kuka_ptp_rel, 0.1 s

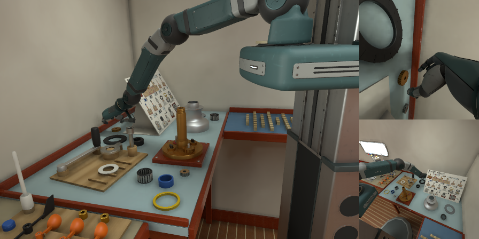R joints 39 91 49 -18 -61, 647 -503 49, 7 -73 -68, 100 10 0, 38, tips 15 10 124, 15 83 126, 7 43 74. Torso joints 814. Base. Camera 323 646 408, 0 -95 -30, -100 1 -4

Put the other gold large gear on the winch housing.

PTP_REL {A1 0.02, A2 0.44, A3 -0.98, A4 0.55, A5 -0.01}
GRIP(38.0)
